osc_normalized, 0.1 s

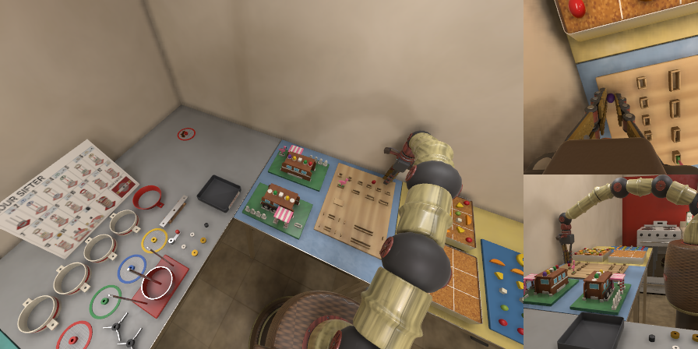R 789 -296 35, -1 0 -100, -91 42 0, 16. Base. Camera 54 203 935, 57 12 -81, 21 -98 0

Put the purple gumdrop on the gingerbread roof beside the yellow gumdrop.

[0.002, 0.003, 0.048, 0.000, 0.000, 0.000, 0.81, 0.000, 0.000, 0.000]
